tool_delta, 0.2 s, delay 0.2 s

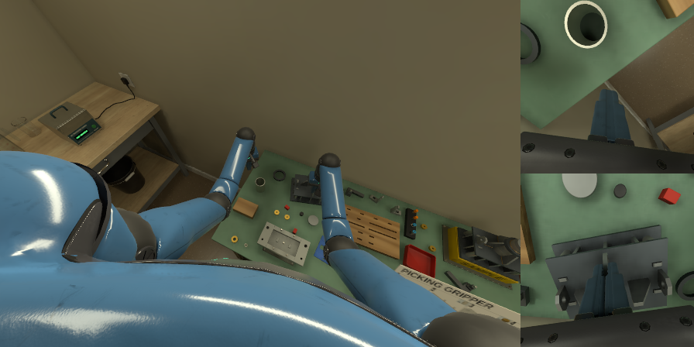R 259 794 404, -1 100 0, -99 -1 15, 5. L -59 783 530, 0 100 1, -97 0 -26, 0. Base. Camera 902, 0 85 53, 100 0 0

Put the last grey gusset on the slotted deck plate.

R499499505500500500495 L500500500 B500500500
